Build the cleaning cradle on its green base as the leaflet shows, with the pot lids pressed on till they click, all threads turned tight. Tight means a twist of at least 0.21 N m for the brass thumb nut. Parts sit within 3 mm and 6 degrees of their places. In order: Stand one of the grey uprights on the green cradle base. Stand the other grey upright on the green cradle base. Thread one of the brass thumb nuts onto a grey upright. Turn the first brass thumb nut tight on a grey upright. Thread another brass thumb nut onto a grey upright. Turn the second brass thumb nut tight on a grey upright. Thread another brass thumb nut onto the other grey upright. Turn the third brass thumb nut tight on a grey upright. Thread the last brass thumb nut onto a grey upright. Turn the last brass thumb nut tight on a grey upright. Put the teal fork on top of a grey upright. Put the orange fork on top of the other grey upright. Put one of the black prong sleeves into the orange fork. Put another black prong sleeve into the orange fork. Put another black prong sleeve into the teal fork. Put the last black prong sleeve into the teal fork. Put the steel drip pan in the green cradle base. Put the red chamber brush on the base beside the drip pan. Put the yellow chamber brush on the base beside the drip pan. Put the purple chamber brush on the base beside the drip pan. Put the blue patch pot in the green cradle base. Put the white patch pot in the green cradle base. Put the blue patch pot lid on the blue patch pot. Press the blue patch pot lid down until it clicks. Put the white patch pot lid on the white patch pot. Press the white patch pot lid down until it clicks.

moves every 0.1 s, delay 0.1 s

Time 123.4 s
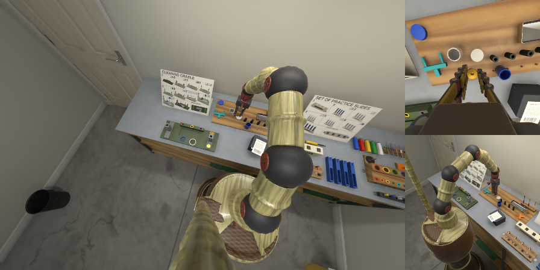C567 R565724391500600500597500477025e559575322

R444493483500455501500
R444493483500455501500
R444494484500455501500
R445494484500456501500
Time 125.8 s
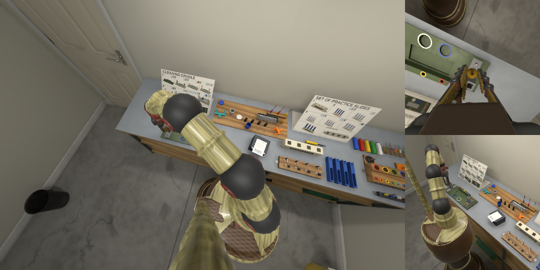C567 R435721357502600500403502476025e490578301

R497529498
R502520499
R502512499
R501505498
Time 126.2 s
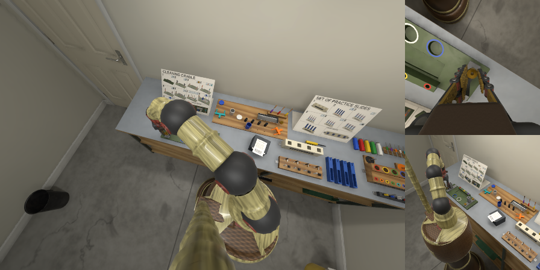C567 R433732356501600500405501469025e485588303

hold
hold
R501498499
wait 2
R501498499
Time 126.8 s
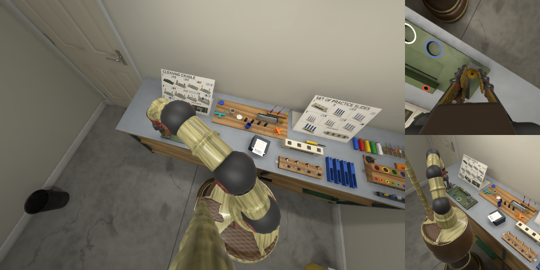C567 R433734356501600500405501470025e485589304

hold
R501498499e496502504
Re496502504
hold
hold
